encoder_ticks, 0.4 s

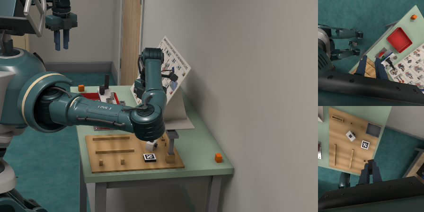R joints 101 70 -81 119 -77 105 51, 368 -302 189, 0 1 -100, 0 -100 -1, 9. L joints 125 44 -84 113 -54 106 -13, 326 154 311, 0 0 -100, 100 1 0, 24. Torso joints 320. Base. Camera -680 -1426 930, 63 65 -41, 74 -67 7
3199,2848,1128,3401,1176,3242,2627,9,3469,2544,1094,3338,1439,3251,1899,24,320,0,0,2048

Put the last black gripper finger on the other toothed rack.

3194,2727,1150,3374,1190,3247,2481,0,3469,2544,1094,3338,1439,3251,1898,24,320,0,0,2048
